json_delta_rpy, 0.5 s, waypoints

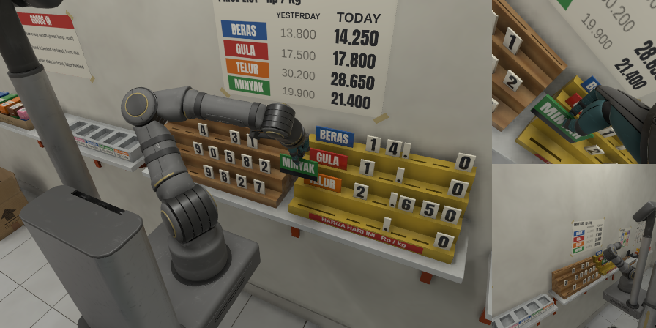R 373 -121 1037, 7 0 -100, 100 -7 7, 0, tips 13 30 104, 14 45 106, 6 36 60. Base. Camera -345 -439 1585, 68 46 -57, 51 -86 -9

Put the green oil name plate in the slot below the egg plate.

{"arm": {"position": {"x": -6.4, "y": -54.9, "z": -65.1}, "rotation": {"roll": -0.3, "pitch": 0.2, "yaw": -0.1}, "grip": 0.01, "thumb": {"thumb_x": 0.3, "thumb_y": 1.5, "thumb_z": 0.1}, "index": {"index_x": 0.2, "index_y": -1.8, "index_z": -0.6}, "middle": {"middle_x": 0.0, "middle_y": 0.0, "middle_z": -0.1}}}
